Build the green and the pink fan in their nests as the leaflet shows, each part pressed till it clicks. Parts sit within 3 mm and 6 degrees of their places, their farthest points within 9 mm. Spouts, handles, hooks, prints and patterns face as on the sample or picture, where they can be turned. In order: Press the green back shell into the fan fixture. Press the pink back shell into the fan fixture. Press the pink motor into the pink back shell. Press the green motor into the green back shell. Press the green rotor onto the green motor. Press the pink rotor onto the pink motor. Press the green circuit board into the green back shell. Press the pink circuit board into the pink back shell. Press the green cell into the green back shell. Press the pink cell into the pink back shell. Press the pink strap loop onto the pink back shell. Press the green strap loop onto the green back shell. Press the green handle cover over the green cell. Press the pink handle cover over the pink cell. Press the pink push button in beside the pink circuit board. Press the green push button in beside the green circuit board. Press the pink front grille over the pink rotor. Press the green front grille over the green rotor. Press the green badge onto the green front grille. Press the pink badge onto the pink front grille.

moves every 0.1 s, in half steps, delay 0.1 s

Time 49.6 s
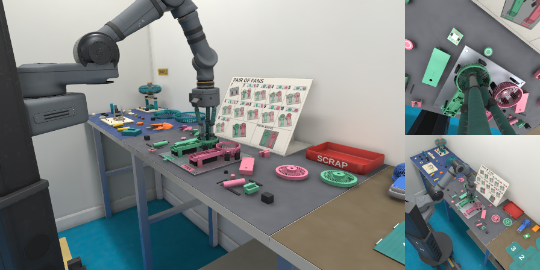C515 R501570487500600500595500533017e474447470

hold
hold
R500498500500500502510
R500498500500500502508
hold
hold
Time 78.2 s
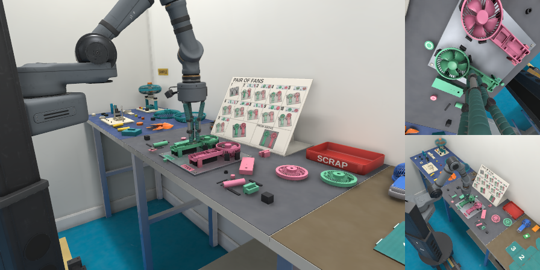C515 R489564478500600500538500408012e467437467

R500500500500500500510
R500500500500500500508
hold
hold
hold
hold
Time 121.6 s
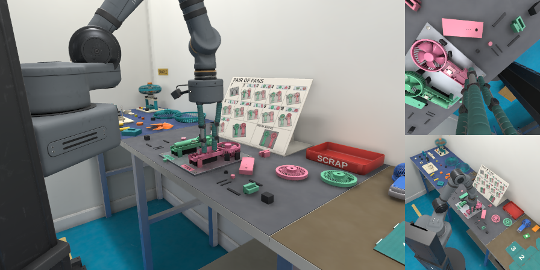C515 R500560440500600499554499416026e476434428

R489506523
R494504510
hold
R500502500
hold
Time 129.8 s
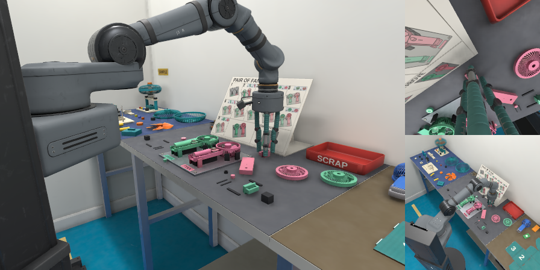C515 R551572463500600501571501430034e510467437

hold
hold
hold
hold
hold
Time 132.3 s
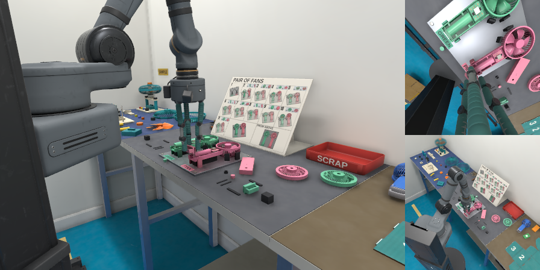C515 R488559441500600501571500570031e473429428

R500508500
hold
R500502500
hold
hold
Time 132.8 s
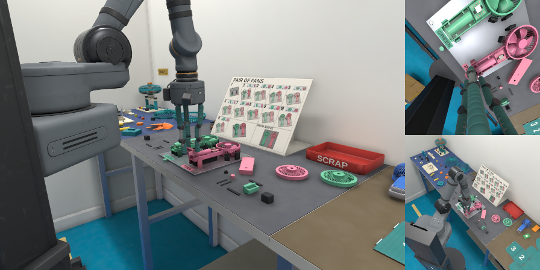C515 R488561440500600500571500570031e474431430

R500506500e494506502
R500510500498502500500
R498508500
R500506500
hold
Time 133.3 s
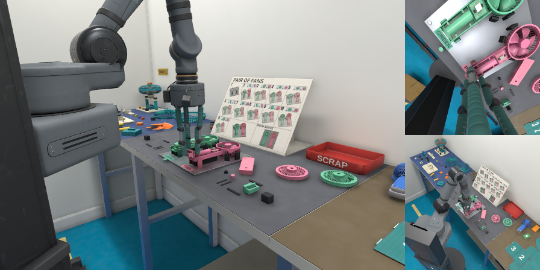C515 R487562441500600500572500570031e474432431

R504502500e496506500
R504502502e492506500
Re492504500
R500500502
R498500502
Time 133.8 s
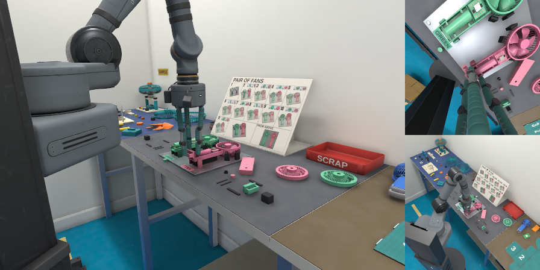C515 R488562441500600500572501570031e473433431

R496500500
R496502498e494502498
R498504498e494506498
R500504500e498506500
R502504500e502506502
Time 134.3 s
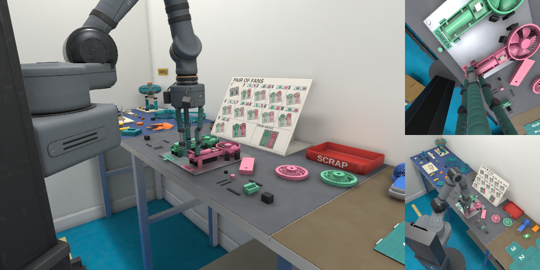C515 R488563441500600500572500570031e471434431

hold
hold
hold
R500504500
R500508500
R500510500
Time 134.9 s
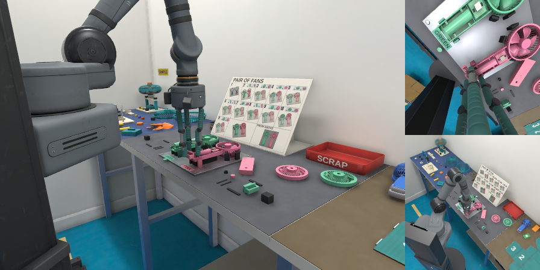C515 R488564441500600500572500570031e472434431

R500512500
R500516500e502514504
R500520500e500518504
R500524500e510516508
R500526500e514518509
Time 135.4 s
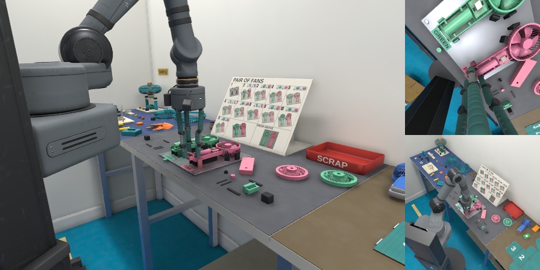C515 R488564441500600500572500570031e471436431

hold
R500524500
R500518500
R500510500
R500504500
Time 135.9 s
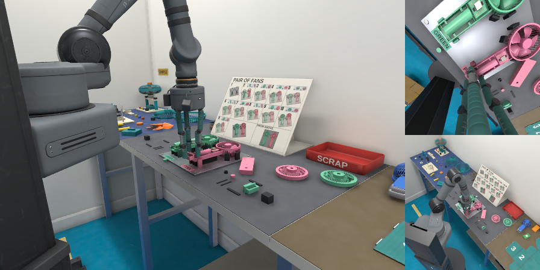C515 R488564441501600500572499570031e471436431

R500498500
hold
hold
R500498500500500500510
R500498500500500500508
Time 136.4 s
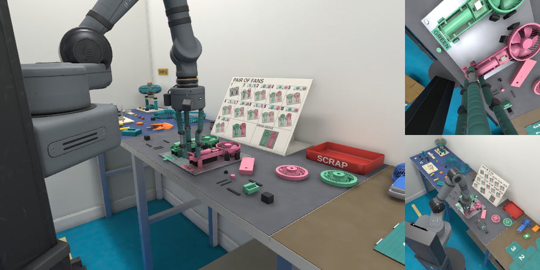C515 R488564441500600500572500570031e471435431

hold
hold
R500500500
R500494500
R500486500
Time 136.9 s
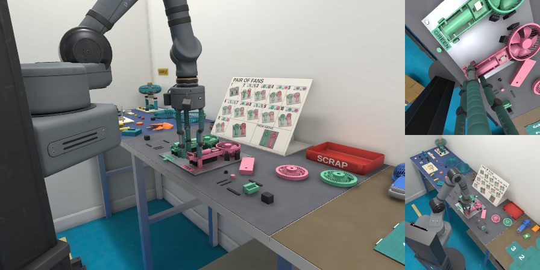C515 R488564441500600500572500570039e471435431

R502474498
R504468494
R515476485498504500500
R527488473498510500507
R544496456500518500500
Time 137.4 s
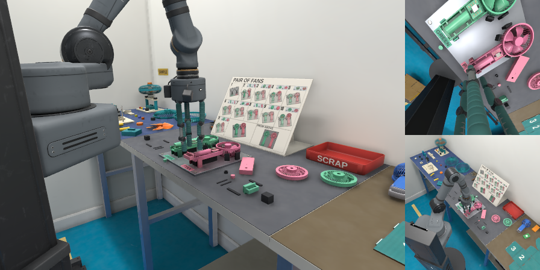C515 R489558439500600500573500569039e467431427

R553500442500522502500
R563502433500524500500
R567504431500524500500
R569510429500526500500
R567518429500526500500
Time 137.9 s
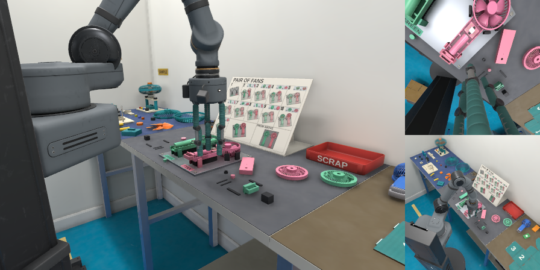C515 R504558424500600500585500553046e479431417

R567526429500526498500
R565528431500526498500
R557528439500522498500
R546524450500518498500
R531516467500512498500
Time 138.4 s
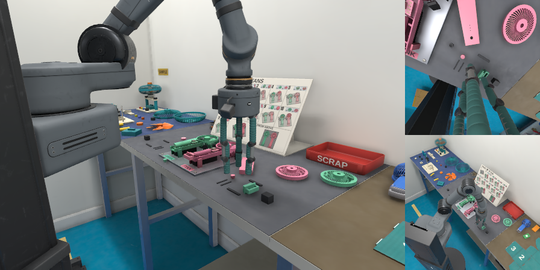C515 R521564405500600501595500532046e496438405

R519508479498508500500
R510504492
R502504498
hold
hold
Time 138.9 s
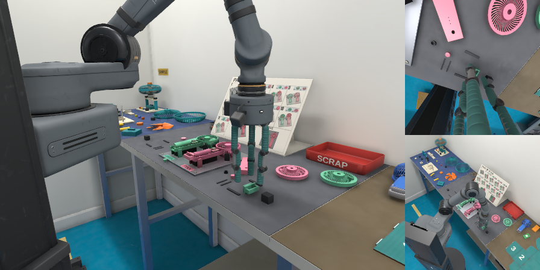C515 R526567400500600500597500525046e501441401

hold
R502508500
R502514500
R500518500500500498500
R500518500
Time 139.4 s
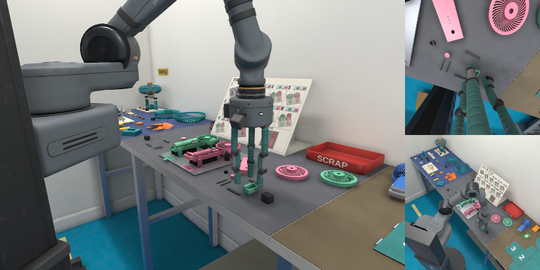C515 R526568400500600500597500525046e502442401

R500516500
R500510500
R500506500
hold
hold
